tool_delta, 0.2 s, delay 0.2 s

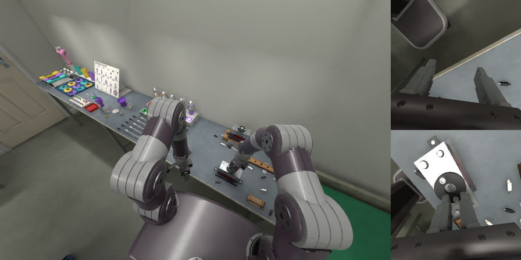R 236 737 329, 0 100 -1, 76 1 64, 18. L -63 738 307, 0 100 0, -31 0 95, 70. Base. Camera 867, 0 76 65, 100 0 0

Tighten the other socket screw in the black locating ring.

R503498489500500395500 B500500500
